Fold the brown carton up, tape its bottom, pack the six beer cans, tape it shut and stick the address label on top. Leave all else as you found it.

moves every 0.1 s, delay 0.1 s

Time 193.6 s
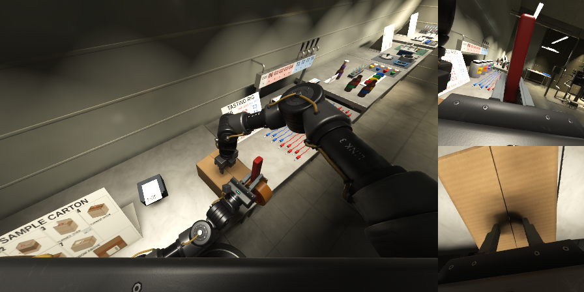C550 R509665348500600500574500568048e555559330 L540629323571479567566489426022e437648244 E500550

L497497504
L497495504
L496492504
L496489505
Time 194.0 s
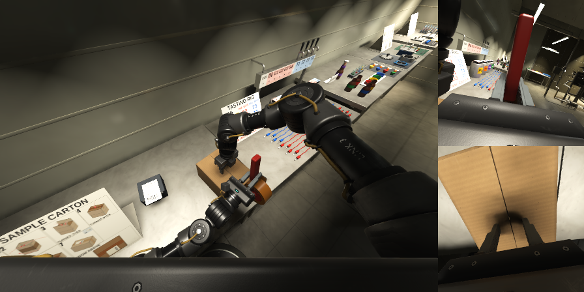C550 R509665348500600500574500568048e555559330 L539628324571479567567489426022e436648244 E500550

L496487505
L496487506
L496486505
L496486505
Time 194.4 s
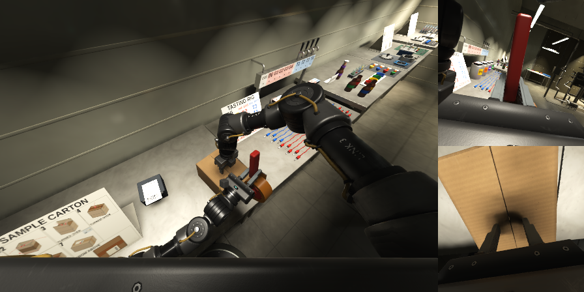C550 R509665348500600500574500568048e555559330 L538624325571479567567488426023e436647245 E500550

L497486504
L500487501
L503487497
L505488495
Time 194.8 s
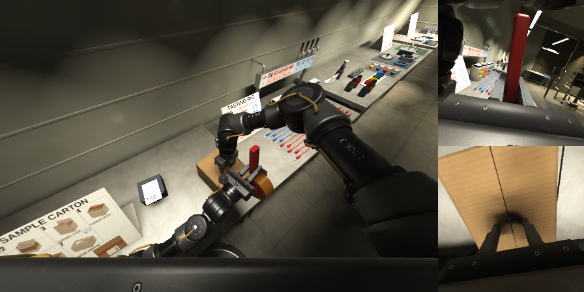C550 R509665348500600500574500568048e555559330 L538618325571479567567490426023e437647246 E500550

L505489495
L502489499
L498490503
L495494506501500500500
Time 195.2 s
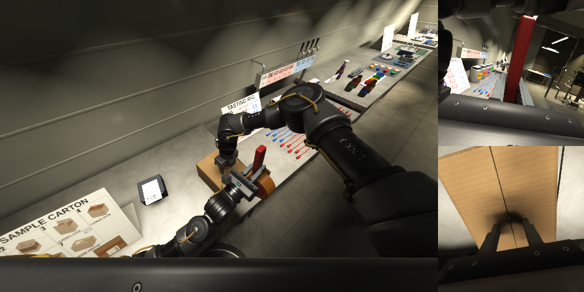C550 R509665348500600500574500567048e555559330 L539614324571479567567491426022e438647246 E500550

L494501507501500501500
L496505505
L498506502
L498504503501500500500
